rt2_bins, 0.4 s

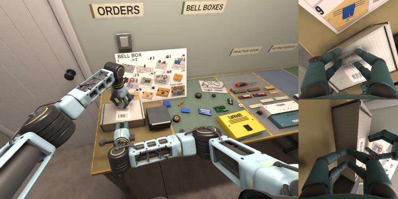R 464 61 927, 86 0 -52, 52 0 86, 0, tips 18 -10 129, 19 6 128, -19 6 128, -19 -9 129. L 607 60 952, 3 0 -100, -51 -86 -2, 31, tips 19 23 131, 19 -25 131, -19 -25 131, -19 23 131. Base. Head -10 46. Camera 132 -14 1453, 69 -12 -72, -17 -99 0

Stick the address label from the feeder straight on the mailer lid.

0 130 128 124 128 127 128 226 128 127 129 128 130 129 128 130 129 128 128 128 101 129 128 126 127 151 179 128 129 128 128 128 128 128 128 128 128 129 128 128 128 128 128 128
